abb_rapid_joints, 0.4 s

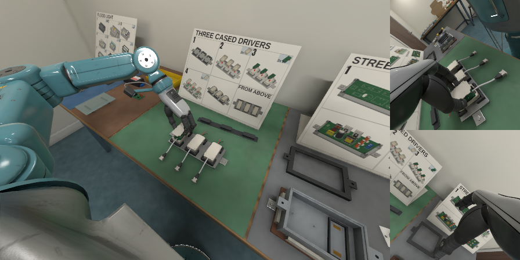R joints 144 30 -87 96 -88 94 -114, 535 -112 333, 0 0 -100, 100 0 0, 96, tips 15 -12 123, 21 106 124, 4 106 125. L joints 91 75 -74 113 120 -71 -57, 443 266 60, -2 -4 -100, 0 100 -4, 32, tips 15 -23 124, 21 -70 125, 4 -70 125. Torso joints 159. Base. Camera 202 44 409, 56 37 -74, 56 -83 0
T_ROB_R: MoveAbsJ [144.5,30.4,-86.8,96.2,-88.1,93.9,-114.1], vmax, fine, tool0;
T_ROB_R: g_MoveTo 96.0;
T_ROB_R: Set_thumb [15.0,-12.0,123.1];
T_ROB_R: Set_index [21.2,105.6,124.3];
T_ROB_R: Set_middle [4.0,106.3,125.3];
T_ROB_L: MoveAbsJ [90.9,74.6,-73.6,112.5,119.9,-70.9,-57.2], vmax, fine, tool0;
T_ROB_L: g_MoveTo 31.9;
T_ROB_L: Set_thumb [15.2,-22.7,124.3];
T_ROB_L: Set_index [20.9,-69.7,124.9];
T_ROB_L: Set_middle [3.8,-69.6,125.0];
Set_torso [159.4];
Set_base [0.0,0.0,0.0];

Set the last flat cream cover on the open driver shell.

T_ROB_L: MoveAbsJ [88.1,74.4,-74.6,112.4,118.4,-68.5,-59.5], vmax, fine, tool0;
T_ROB_L: g_MoveTo 17.0;
T_ROB_L: Set_thumb [15.3,-26.7,123.6];
T_ROB_L: Set_index [20.8,-67.6,124.4];
T_ROB_L: Set_middle [3.9,-68.0,124.5];
